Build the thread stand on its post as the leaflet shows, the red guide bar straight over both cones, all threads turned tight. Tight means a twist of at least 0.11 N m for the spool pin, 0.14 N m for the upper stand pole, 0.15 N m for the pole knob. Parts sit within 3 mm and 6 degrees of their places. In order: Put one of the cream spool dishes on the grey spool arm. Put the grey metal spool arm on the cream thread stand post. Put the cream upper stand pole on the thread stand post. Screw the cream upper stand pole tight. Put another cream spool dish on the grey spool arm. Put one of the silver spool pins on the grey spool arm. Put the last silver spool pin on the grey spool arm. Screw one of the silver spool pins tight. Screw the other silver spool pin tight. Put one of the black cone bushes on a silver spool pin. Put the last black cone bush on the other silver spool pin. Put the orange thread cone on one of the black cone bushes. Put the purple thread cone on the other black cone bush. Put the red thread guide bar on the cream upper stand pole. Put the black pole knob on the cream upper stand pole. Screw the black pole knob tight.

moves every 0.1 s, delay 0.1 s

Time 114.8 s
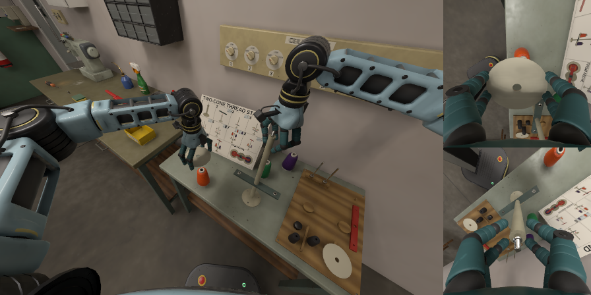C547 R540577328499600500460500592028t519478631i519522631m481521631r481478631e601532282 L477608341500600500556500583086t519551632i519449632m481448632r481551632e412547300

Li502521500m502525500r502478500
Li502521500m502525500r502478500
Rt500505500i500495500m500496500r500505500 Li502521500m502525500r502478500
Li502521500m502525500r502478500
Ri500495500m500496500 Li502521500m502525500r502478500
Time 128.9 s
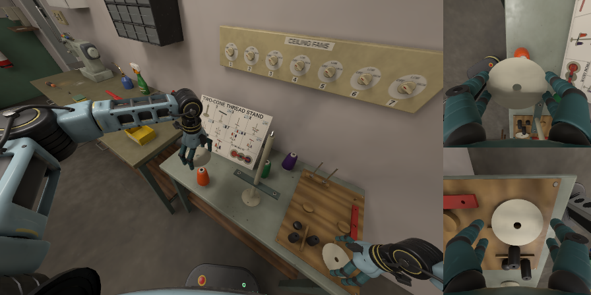C547 R604659268487599509443500418105t518440631i519560631m481560631r481440631e624553207 L477609341500600500556500583086t519551632i519449632m481448632r481551632e412547300

R499514499e506500518 Li502521500m502525500r502478500
Li502521500m502525500r502478500
Li502521500m502525500r502478500
Li502521500m502525500r502478500
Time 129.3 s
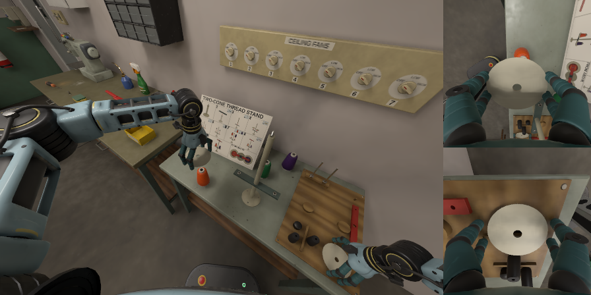C547 R604664268487599510444500417105t518440631i519560631m481560631r481439631e627553213 L477609341500600500556500583086t519551632i519449632m481448632r481551632e412547300

Li502521500m502525500r502478500
Ri500499499 Li502521500m502525500r502478500
Rt500510500i500491499m500490500r500510500 Li502521500m502525500r502478500
Rt500512500i500488500m500489500r500512500 Li502521500m502525500r502478500
Rt500503501i500497501m500497501r500503501 Li502521500m502525500r502478500
Rt500505501i500491502m500492501r500509502 Li502521500m502525500r502478500
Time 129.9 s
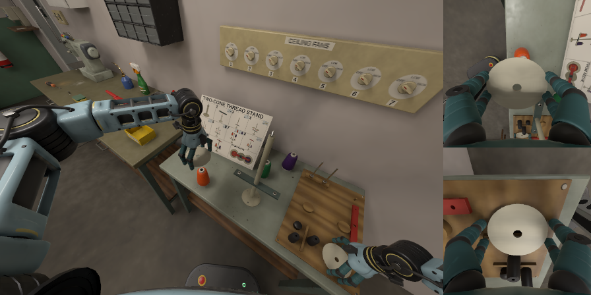C547 R604664268487599510444501417094t518446631i519556631m481554631r481444631e627553213 L477609341500600500556500583086t519551632i519449632m481448632r481551632e412547300

Rt500506501i500488502m500488501r500513502 Li502521500m502525500r502478500
Rm500488501 Li502521500m502525500r502478500
R499496499r500514501 Li502521500m502525500r502478500
R498483500t500507501m500491501r500513501 Li502521500m502525500r502478500
